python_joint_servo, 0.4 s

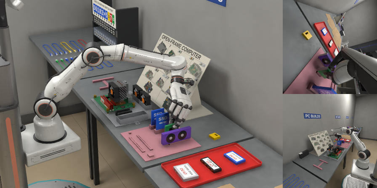R joints 30 37 68 -79 103 34, 505 -456 873, -47 3 -88, -12 -99 4, 0, tips 18 58 176, 23 80 177, 8 62 99, -14 57 88, -30 57 79. Torso joints 326. Base. Camera -630 -1909 1888, 50 76 -42, 84 -55 0
arm.servo_j([0.527, 0.639, 1.189, -1.373, 1.798, 0.595])
arm.gripper.move(0.000)
arm.move_thumb(0.018, 0.058, 0.176)
arm.move_index(0.023, 0.080, 0.177)
arm.move_middle(0.008, 0.062, 0.099)
arm.move_ring(-0.014, 0.057, 0.088)
arm.move_little(-0.030, 0.057, 0.079)
torso.move(0.326)
base.move(0.000, 0.000, 0.000)

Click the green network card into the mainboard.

arm.servo_j([0.527, 0.633, 1.180, -1.379, 1.813, 0.575])
arm.move_thumb(0.027, 0.098, 0.156)
arm.move_index(0.031, 0.041, 0.157)
arm.move_middle(0.009, 0.062, 0.092)
arm.move_ring(-0.014, 0.059, 0.081)
arm.move_little(-0.030, 0.058, 0.075)
